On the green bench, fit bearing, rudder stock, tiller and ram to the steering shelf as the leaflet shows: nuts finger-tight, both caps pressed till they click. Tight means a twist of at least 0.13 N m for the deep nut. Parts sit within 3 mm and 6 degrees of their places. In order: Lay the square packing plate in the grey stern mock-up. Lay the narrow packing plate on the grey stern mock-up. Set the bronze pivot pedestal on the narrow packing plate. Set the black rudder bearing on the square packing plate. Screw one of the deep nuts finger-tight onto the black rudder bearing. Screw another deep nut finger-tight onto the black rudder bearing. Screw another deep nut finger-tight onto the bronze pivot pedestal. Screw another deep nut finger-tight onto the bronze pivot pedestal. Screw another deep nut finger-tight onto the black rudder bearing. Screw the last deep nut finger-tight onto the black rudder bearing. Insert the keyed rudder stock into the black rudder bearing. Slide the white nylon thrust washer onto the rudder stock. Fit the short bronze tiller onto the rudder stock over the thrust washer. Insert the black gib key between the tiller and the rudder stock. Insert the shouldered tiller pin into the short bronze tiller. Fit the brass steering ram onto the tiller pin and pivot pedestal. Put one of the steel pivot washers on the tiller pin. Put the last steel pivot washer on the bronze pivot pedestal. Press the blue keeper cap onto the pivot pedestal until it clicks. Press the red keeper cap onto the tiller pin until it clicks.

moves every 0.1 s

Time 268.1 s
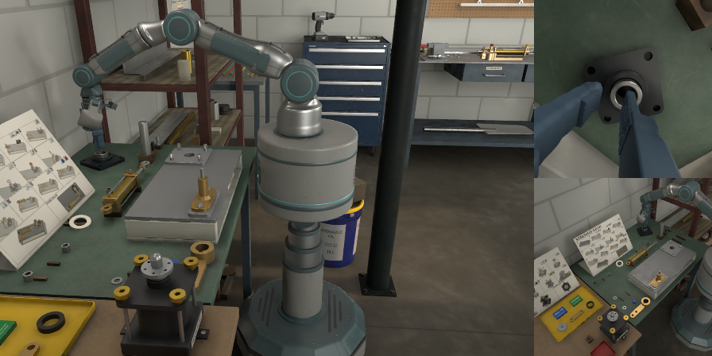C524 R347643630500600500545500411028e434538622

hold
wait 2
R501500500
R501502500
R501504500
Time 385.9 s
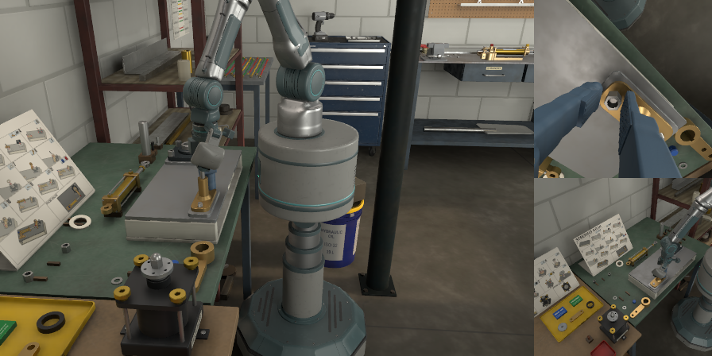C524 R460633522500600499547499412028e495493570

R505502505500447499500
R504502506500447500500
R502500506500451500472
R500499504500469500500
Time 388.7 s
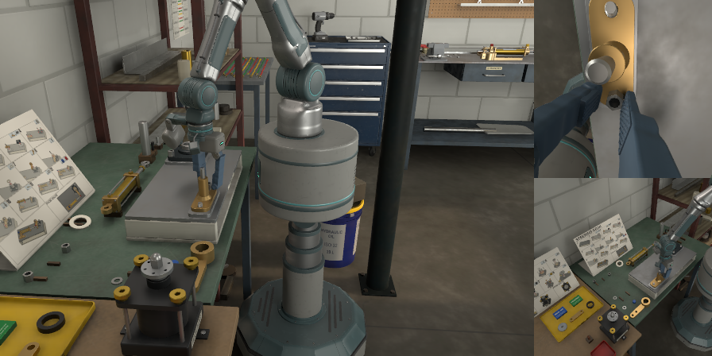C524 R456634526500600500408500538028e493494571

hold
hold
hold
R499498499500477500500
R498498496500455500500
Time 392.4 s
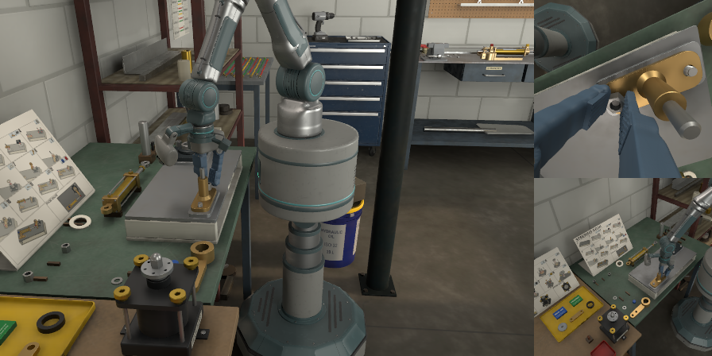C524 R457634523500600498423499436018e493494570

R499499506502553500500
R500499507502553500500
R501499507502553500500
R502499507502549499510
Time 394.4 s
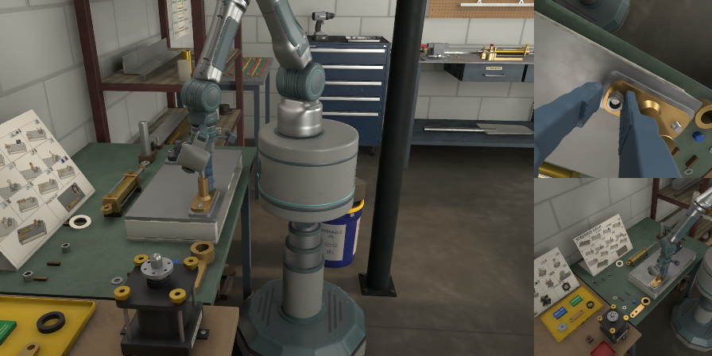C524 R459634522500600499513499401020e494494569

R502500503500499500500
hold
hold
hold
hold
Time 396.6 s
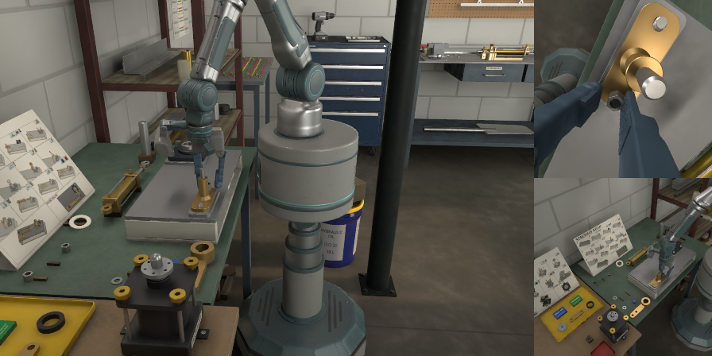C524 R456634525500600500401500487028e493494570

hold
hold
R500484500
R497472500500496500500
R486479501499482500500
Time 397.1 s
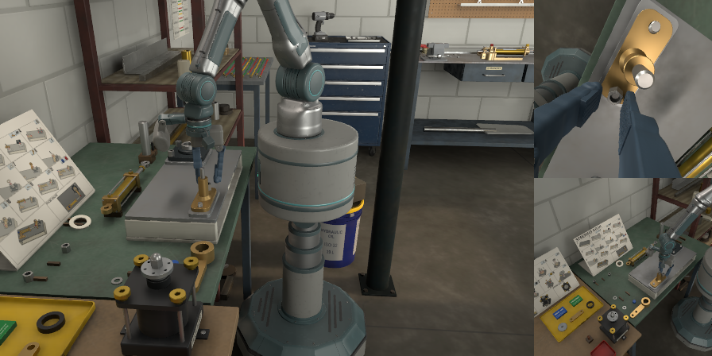C524 R456628525500600500401500484028e495492574

R474496501498467499500
R466505500498459498500
R464506500498457499500
R466506501498456499500
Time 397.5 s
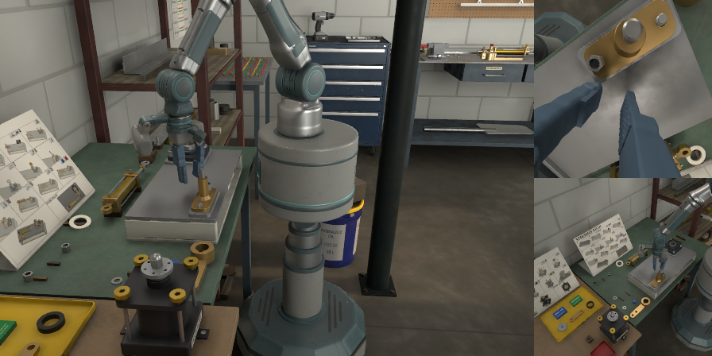C524 R442629525502600498425501434028e487495573

R467506502498455499500
R466506502498456498500
R467505501498458498500
R474504501499466499500
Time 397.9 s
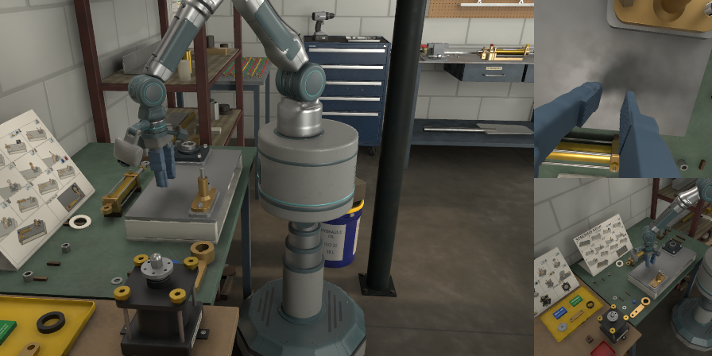C524 R427632525506600499482500402028e476502571

R482503502499476500500
R492501501499487500500
R498499501500496500500
hold
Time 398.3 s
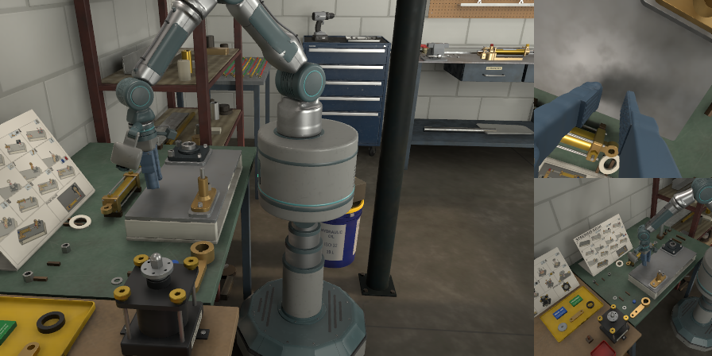C524 R422633525507600500505499400028e473505570

hold
hold
B498506500
B494517501
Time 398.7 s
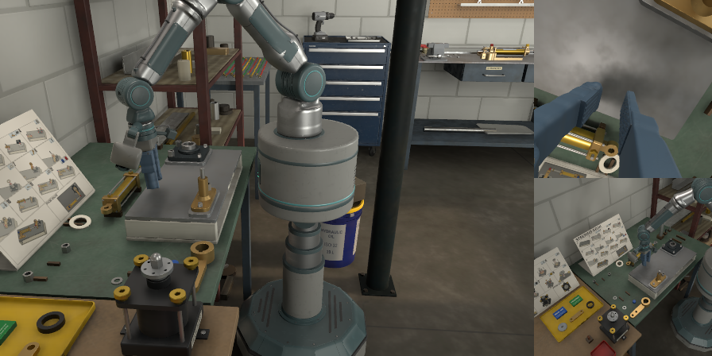C524 R422633524507600500505499400028e473505569

B490529501
B487539501
B485547501
B482554501
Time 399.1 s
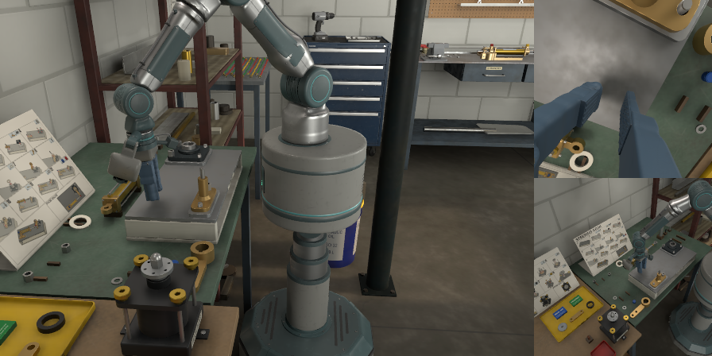C524 R426633504507600500505500400028e477505553

B480559501
B480561501
B480560501
B481557502
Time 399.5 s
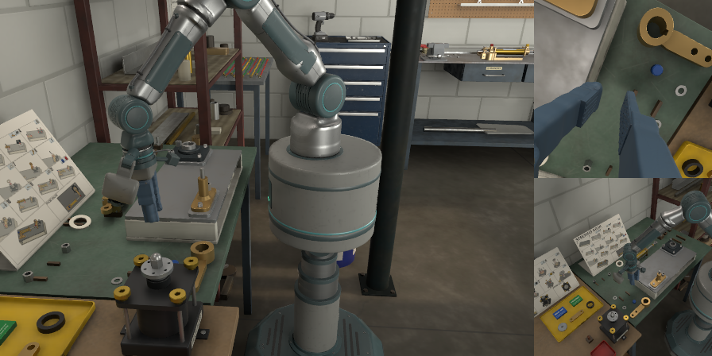C524 R432633480507600500505500400028e482505526

B483552502
B486544501
B489534500
B492523500
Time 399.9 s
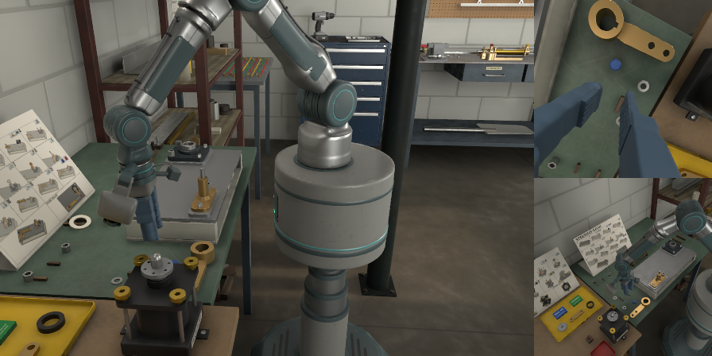C524 R436633459507600500505500400028e487505506

B496512501
hold
hold
hold
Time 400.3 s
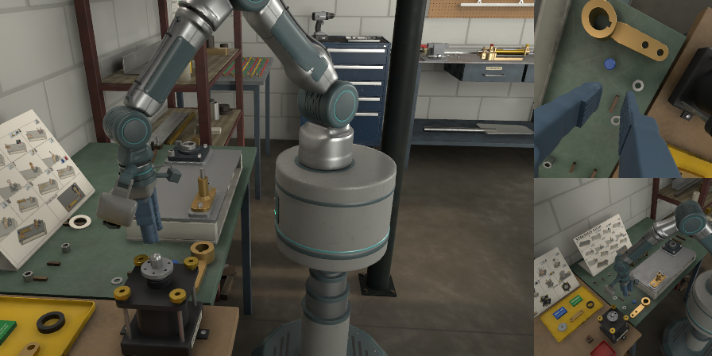C524 R437633457507600500506500400028e488505503

hold
hold
hold
R492500502500490500500
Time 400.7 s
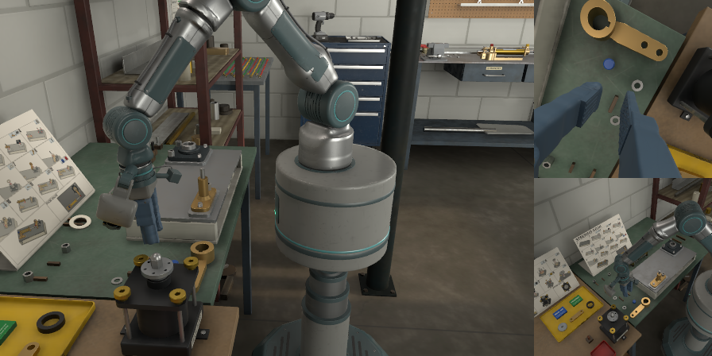C524 R437633457507600500507500400028e488505502

R483502502500478499500
R474505503500467498500
R467506504500460498500
R464506505501457498500
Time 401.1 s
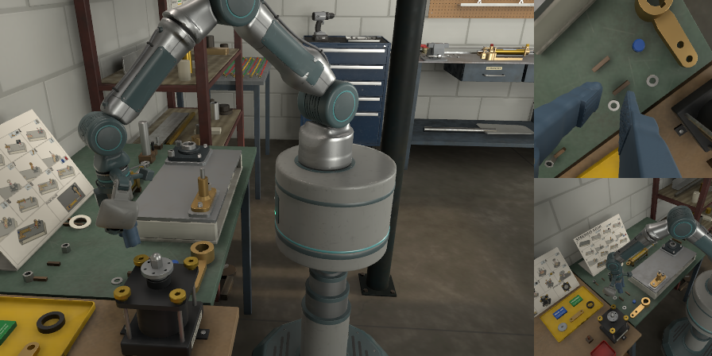C524 R424636458508600505556499417028e480512501

R464506504501457499500
R465506503501457499500
R464506504501456499500
R464506504502456500500
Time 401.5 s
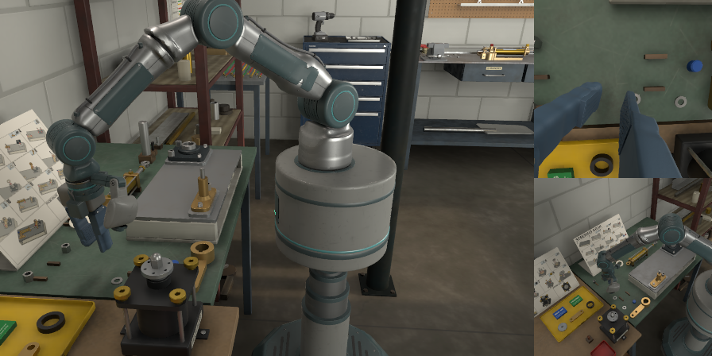C524 R408639459505599512595499470028e472523499

R464506503502456500500
R464505503502456501500
R464506503501457501500
R464506502501457501500
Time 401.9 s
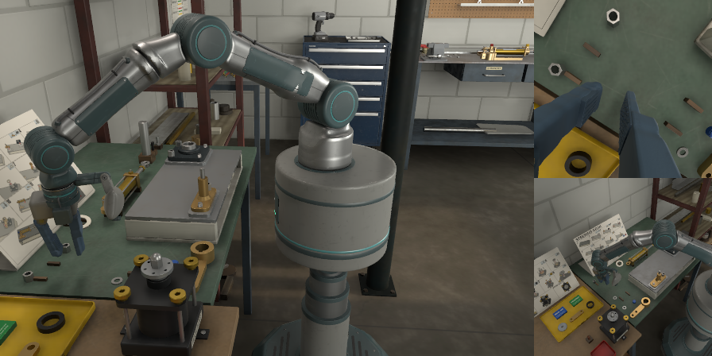C524 R393642460497599514596499527028e466533497

R464506501501456501500
R464506501501456502500
R464505501501456503500
R465505500500457503500
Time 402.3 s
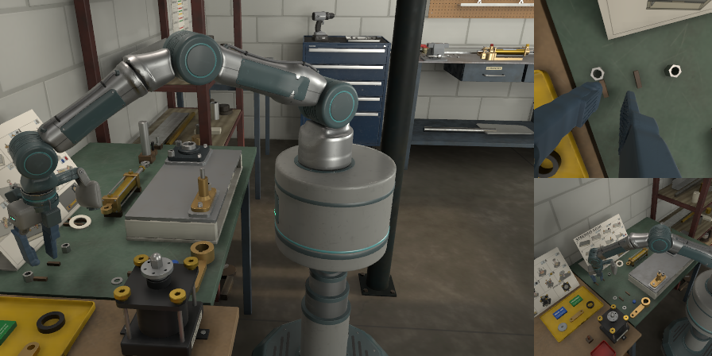C524 R375645460485598510552499585028e461542498

R467505500500459502500
R473504500500466502500
R481502500500476502500
R491500500499488502500
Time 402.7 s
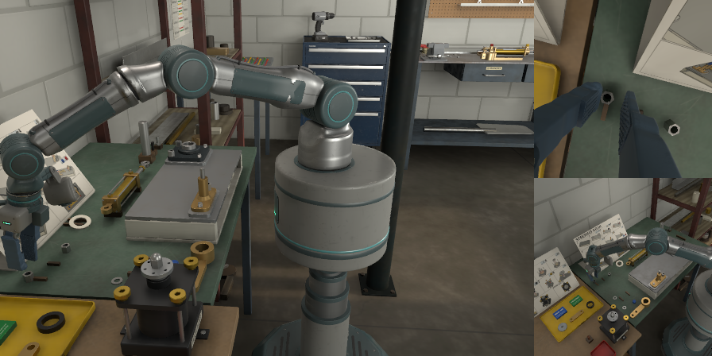C524 R364647460481598503510499600028e456550501

R498499501499496502500
hold
hold
hold
hold
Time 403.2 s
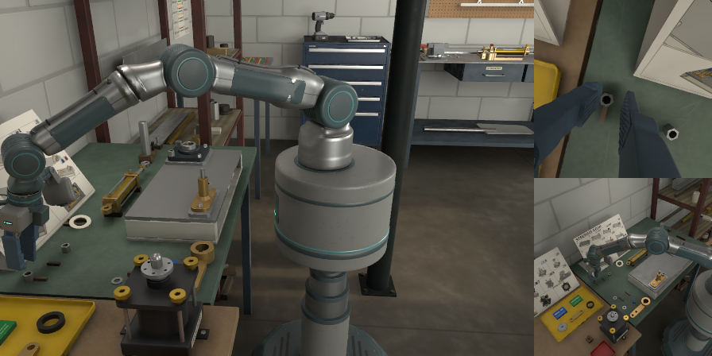C524 R364648460479598502508500600028e456549501

R501501498500490500503
R501504495500480500500
R501506495500478500500
R501505496500480500500
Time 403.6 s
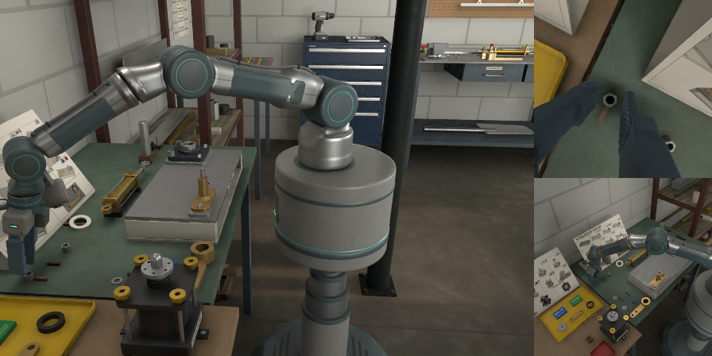C524 R364650458480598497486500599031e455550501

R501504497500488500500
R501504499
R501506501499500500500
R501508501
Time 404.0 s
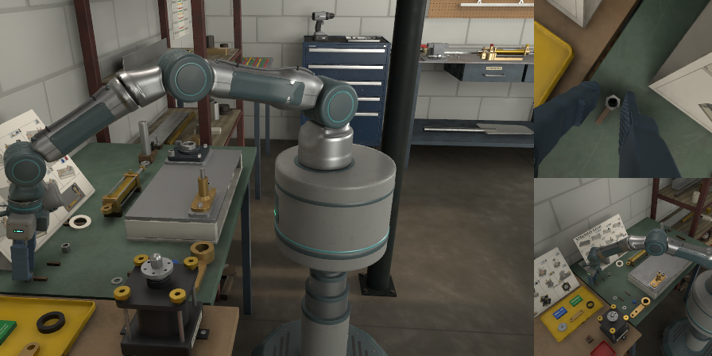C524 R364653457480598495475500597031e455552502

R502508501
R502506501
R501504501
R501503501500500500469
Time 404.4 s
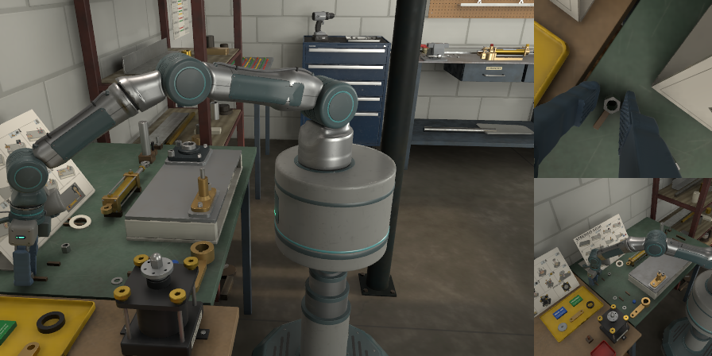C524 R364656457480598495475500597031e454554501

hold
hold
hold
hold
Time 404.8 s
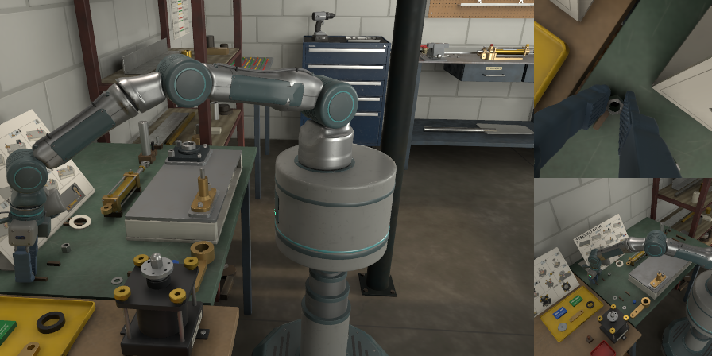C524 R364656457480598495475500597018e454555501

hold
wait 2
R502491501
R505481503500502500500
R521477510500508500500
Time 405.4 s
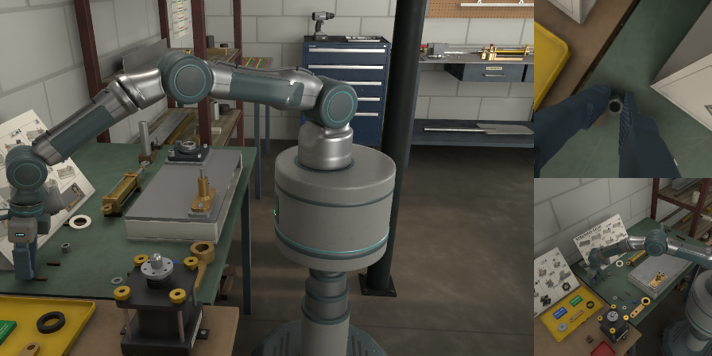C524 R364653458480598495476500597018e455551502

R539481517500515500500
R549482522500519500500
R552484523501521500500
R553485524501522499500
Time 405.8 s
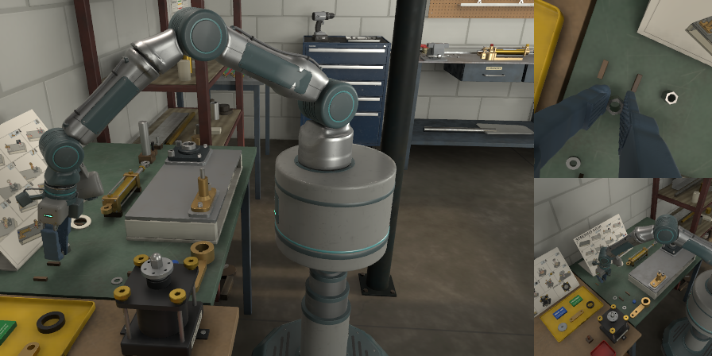C524 R383646466478598500502501600018e465527504

R553485524501522499500
R552485524501521499500
R552485524501521499500
R553485524501522499500
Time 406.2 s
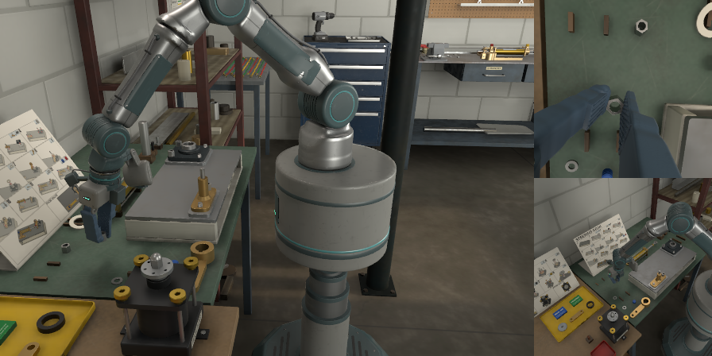C524 R406640476480598506534501594018e477511508

R553485523501522499500
R552485523501521499500
R552486524501521499500
R552486523501522499500
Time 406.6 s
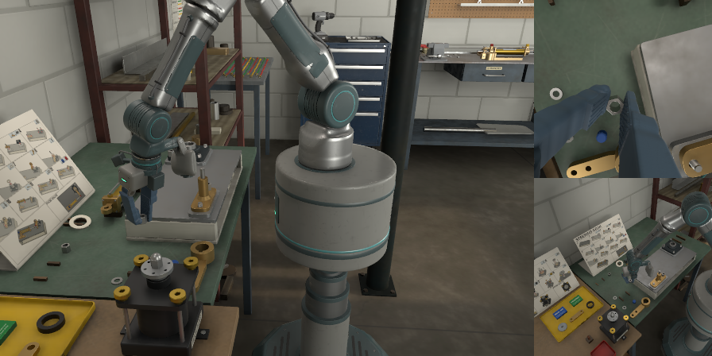C524 R425635484482598512559501581018e490498512

R550486522501521499500
R540488518500517499500
R529491513500512499500
R515495508501507498500
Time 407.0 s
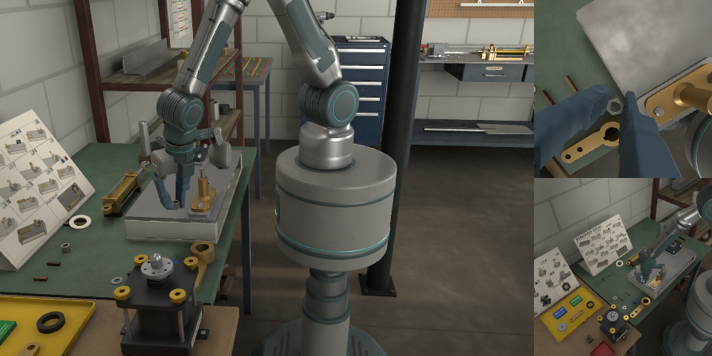C524 R446630493487598516580501560018e501491517

R505498503
hold
hold
R508499507
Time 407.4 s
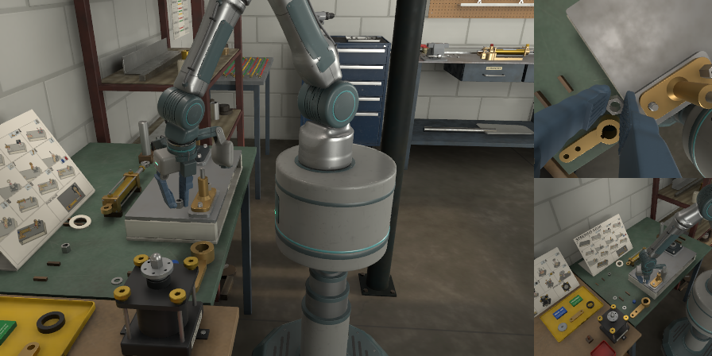C524 R447630494489598517581499558018e501491517

R515499513
R520499518499500501500
R521500519
R518501517
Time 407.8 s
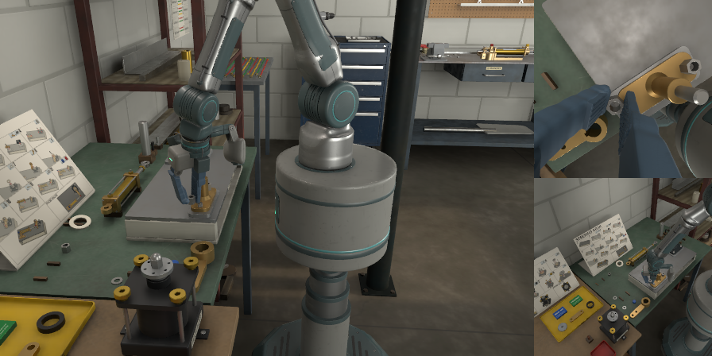C524 R454630500488598516581501559018e505488521

R514501512
R508501507
hold
hold
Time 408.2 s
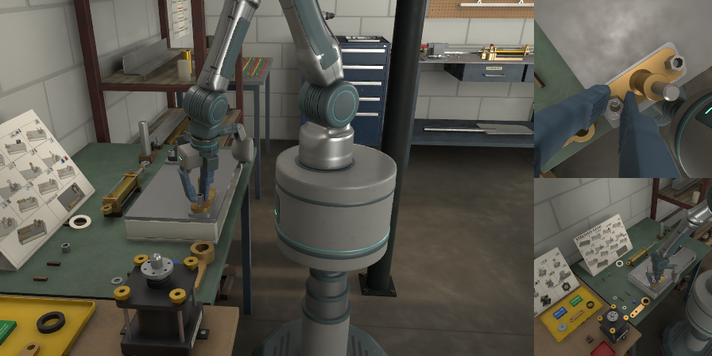C524 R458631504488598516581500559018e506487522

hold
hold
R501500501
R501502501
R501504501
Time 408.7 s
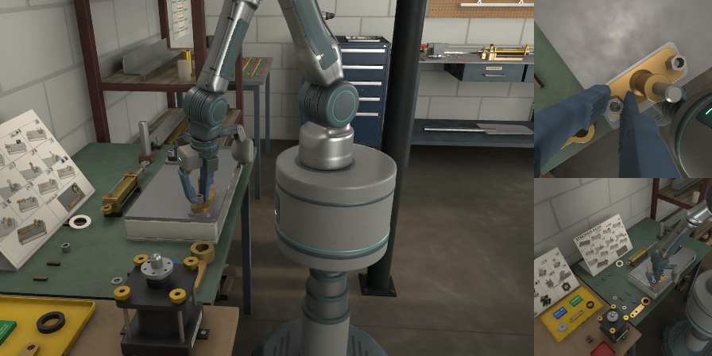C524 R458632504488598517581500558018e506487522

R501504500
R500498501
R501497500
hold
hold
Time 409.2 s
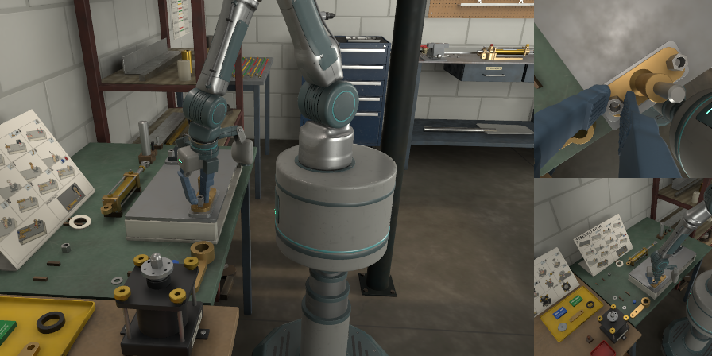C524 R458632504488598517581499558018e505488521

hold
R501498501
hold
R501500501500504500500
